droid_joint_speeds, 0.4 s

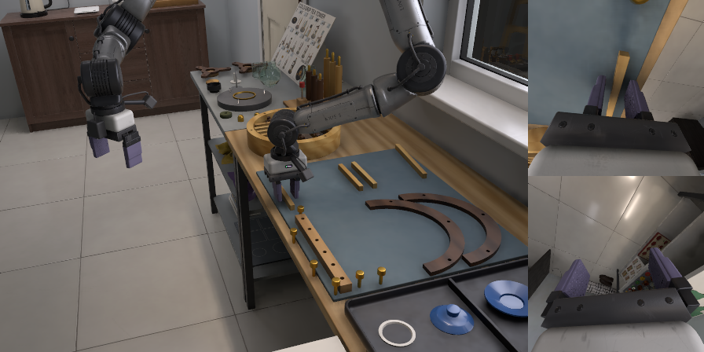R joints 45 14 -59 71 44 -89 45, 558 -85 198, 0 0 -100, 0 100 0, 94. L joints 14 36 -72 99 26 -71 -65, 268 164 31, 0 0 -100, 77 -64 0, 32. Torso joints 549. Base. Camera 1213 772 669, -72 -51 -46, -56 83 -4

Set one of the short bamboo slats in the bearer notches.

[0.00, 0.00, 0.00, 0.00, 0.00, 0.00, 0.00, 0.00, 0.00, 0.00, 0.00, 0.00, 0.00, 0.01, 0.00, 1.00, 0.000, 0.000, 0.000, 0.000]
